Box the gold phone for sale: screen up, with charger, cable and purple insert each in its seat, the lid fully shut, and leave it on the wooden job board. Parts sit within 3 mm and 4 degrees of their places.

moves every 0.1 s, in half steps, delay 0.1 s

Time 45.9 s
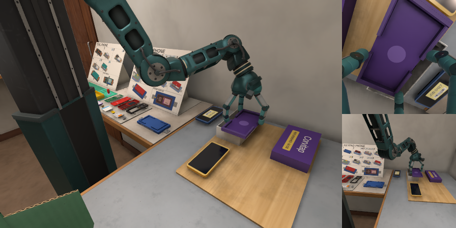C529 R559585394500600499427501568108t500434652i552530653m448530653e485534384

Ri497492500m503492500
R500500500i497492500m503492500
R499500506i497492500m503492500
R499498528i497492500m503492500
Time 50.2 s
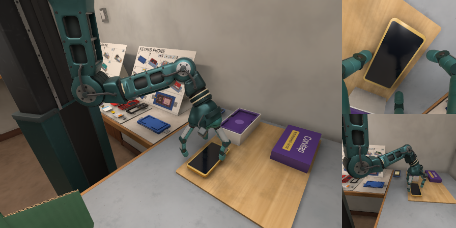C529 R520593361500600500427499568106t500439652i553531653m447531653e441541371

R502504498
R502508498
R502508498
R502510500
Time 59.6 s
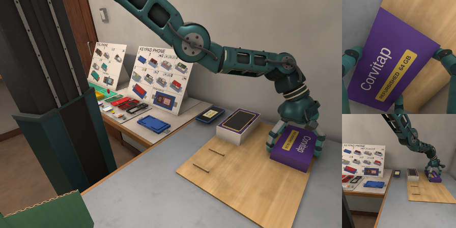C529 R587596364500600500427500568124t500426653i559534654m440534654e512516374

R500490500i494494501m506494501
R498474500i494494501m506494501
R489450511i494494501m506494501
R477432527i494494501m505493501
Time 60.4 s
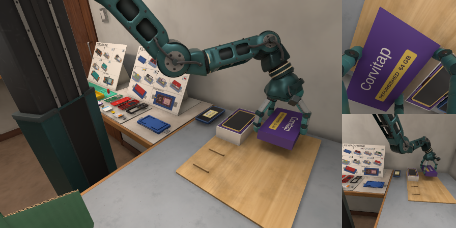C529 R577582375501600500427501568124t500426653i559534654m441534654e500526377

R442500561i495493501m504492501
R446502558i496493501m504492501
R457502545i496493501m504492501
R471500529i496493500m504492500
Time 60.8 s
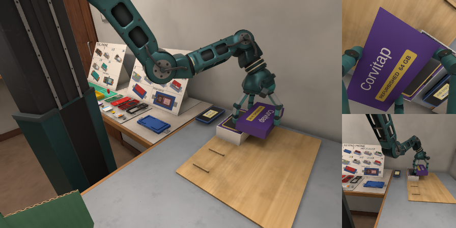C529 R565582388501600500427501568124t500426653i559534654m441534654e490532382

R485500514i496492500m504492500
Ri496492500m503492500
Ri497492501m503492501
Ri497492501m503492501
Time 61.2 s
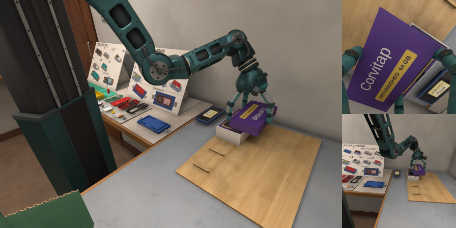C529 R562582391500600500427500568124t500426653i559534653m440534653e487533383

R494498503i497492501m503492501
R468498520i497492501m503492501
R445500532500502500500i497492501m503492501
R451500528i497492501m503492501
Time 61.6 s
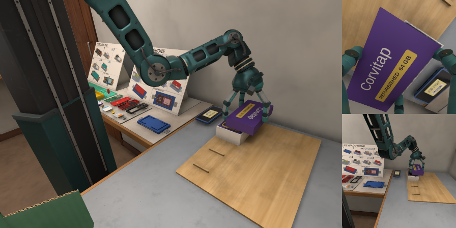C529 R558582393500600500427500568125t500426653i559534653m440534653e485534383

R472500515i497492501m503492501
R489506507i497492501m503492501
R498512502i497492501m503492501
R502514500i497492501m503492501
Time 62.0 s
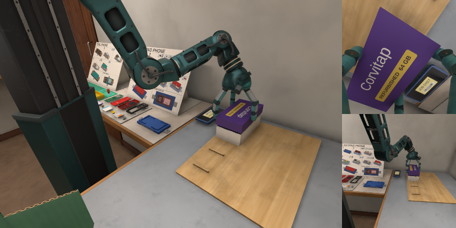C529 R552582397500600500427500569125t500426653i559534653m440534653e479536383

R502512500i497492501m503492501
R500512500i497492501m503492501
R498512500i497492501m503492501
R500510500i497492501m503492501
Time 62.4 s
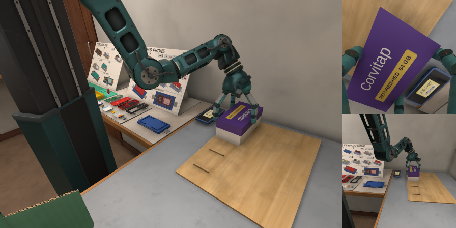C529 R552585397500600500427500569125t500426653i559534653m440534653e479536383

Ri497492501m503492501
R500500500i497492501m503492501
Ri497492501m503492501
Ri497492501m503492501
Ri497492501m503492501
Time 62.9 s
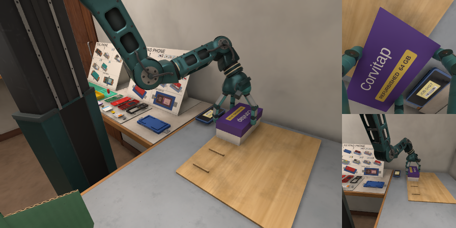C529 R552586397500600500427500569125t500426653i559534653m440534653e479536383

R500504500i497492501m503492501
R500514500i497492501m503492501
R500520500i497492501m503492501
R500520500i497492501m503492501
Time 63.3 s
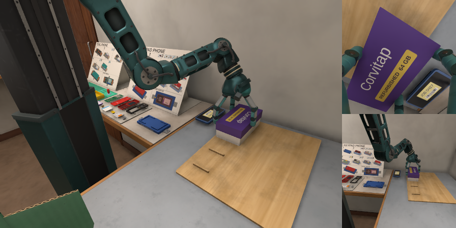C529 R552588397500600500427500569125t500426653i559534653m440534653e479536383

R500516500i497492501m503492501
R500510498i497492501m503492501
R500506498i497492501m503492501
R500504500i497492501m503492501
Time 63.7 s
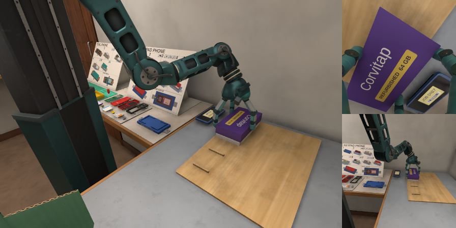C529 R552591396500600500427500569125t500426653i559534653m440534653e479536383

Ri497492501m503492501
Ri497492501m503492501
Ri498492501m503492501
Rt500506501i499496501m502496501
Rt500501500i499500500m501500500
Rt500499500i501500500m499500500
Rt500499500i502501500m498501500
Rt500499500i502501500m498501500
Rt500498500i503502500m497502500
Rt500496501i507504500m493504500
Rt500498500i507504499m493504499
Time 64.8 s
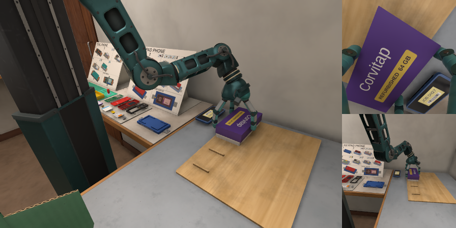C529 R552592396500600500427500569132t500422652i562536653m438536653e478536383

Rm496502499
Rt500502500
R500498500t500497500i504502500m496502500
R500494500
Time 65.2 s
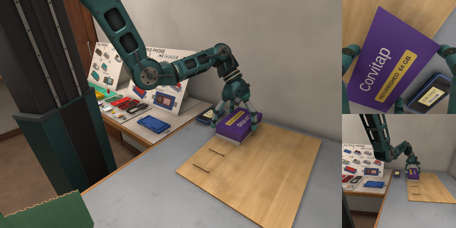C529 R552592396500600500427500569142t500420652i569540653m432539653e479536383

R500488500
R500480500
R500460500
R500436500
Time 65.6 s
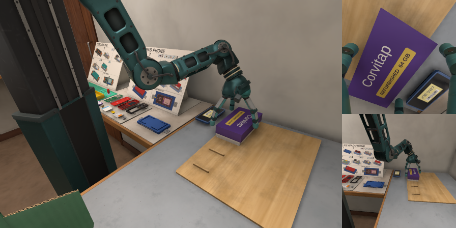C529 R552588396500600500427500569148t500416652i572542653m428542653e479536383

R500422500
R500416500
R500424500
R500442500
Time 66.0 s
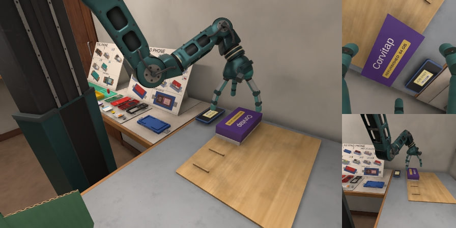C529 R552571396501600500427500569148t500416652i572542653m428542653e481535384

R502462500
hold
hold
R500500500
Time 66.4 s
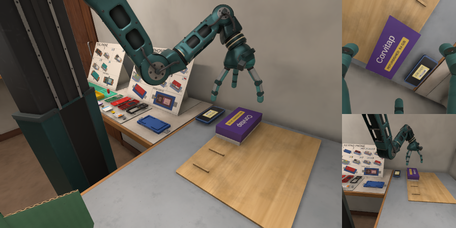C529 R552564396500600500427500569148t500416652i572542653m428542653e484534385

hold
hold
hold
hold
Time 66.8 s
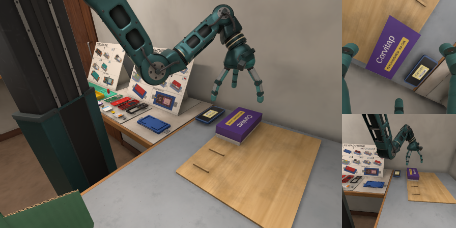C529 R552564396500600500427500569148t500416652i572542653m428542653e484534385

hold
hold
hold
hold
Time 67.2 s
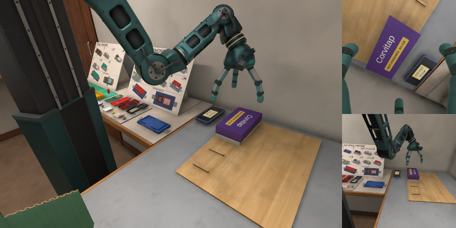C529 R552564396500600500427500569148t500416652i572542653m428542653e484534385

done
